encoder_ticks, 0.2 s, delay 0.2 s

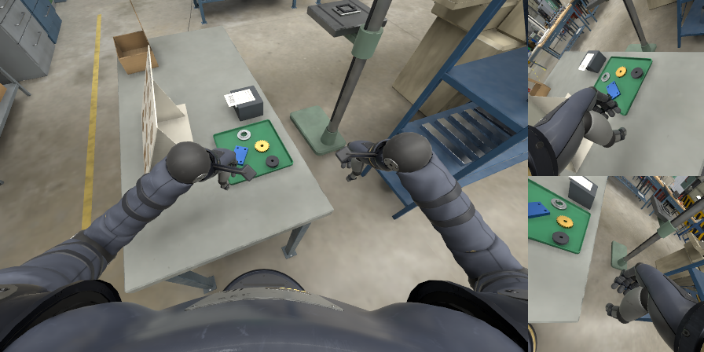R joints 13 43 -19 132 30 -94 39, 438 -240 944, -7 0 -100, 100 0 -7, 30, tips 15 25 124, 21 69 125, 3 69 125, -12 70 122, -27 72 109. L joints 25 28 -43 133 20 -103 44, 411 99 942, -7 2 -100, -98 20 8, 30, tips 15 -24 124, 21 -69 126, 4 -70 126, -12 -69 121, -28 -72 109. Torso joints 744. Base. Head 0 59. Camera 118 0 1440, 52 0 -85, 0 -100 0
2194,2538,1833,3553,2387,983,2497,30,15,25,124,21,69,125,3,69,125,-12,70,122,-27,72,109,2336,2371,1558,3566,2274,880,2553,30,15,-24,124,21,-69,126,4,-70,126,-12,-69,121,-28,-72,109,744,0,0,2048,2049,2715

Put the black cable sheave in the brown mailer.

2193,2538,1834,3553,2387,983,2497,30,15,25,124,21,69,125,3,69,125,-12,69,122,-27,71,109,2336,2371,1558,3566,2274,880,2553,96,15,12,123,24,-105,125,6,-104,126,-10,-39,71,-21,-37,70,744,0,0,2048,2048,2715
